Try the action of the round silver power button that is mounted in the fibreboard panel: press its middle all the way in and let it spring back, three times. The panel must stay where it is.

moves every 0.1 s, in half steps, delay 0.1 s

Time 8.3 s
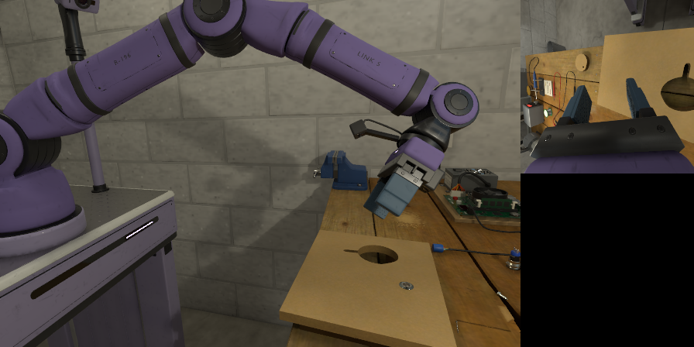C513 R544546363439573468505544590067e482464399

hold
hold
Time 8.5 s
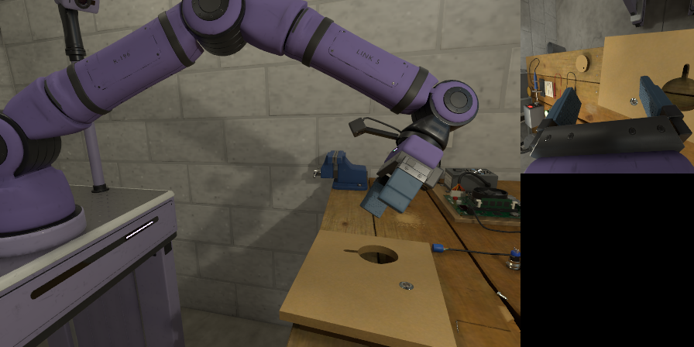C513 R543545363439573469506544590094e482463399

hold
hold
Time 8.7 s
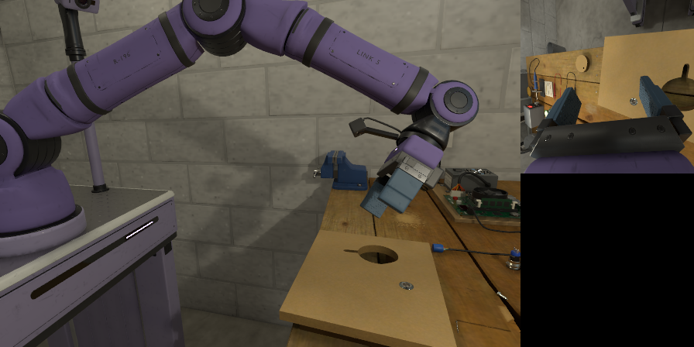C513 R544546363439573469506544590094e482463399

hold
hold
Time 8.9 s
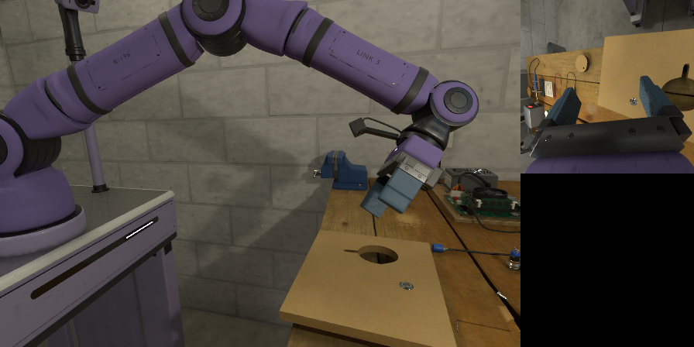C513 R544546363439573469506544590094e482463399

hold
hold
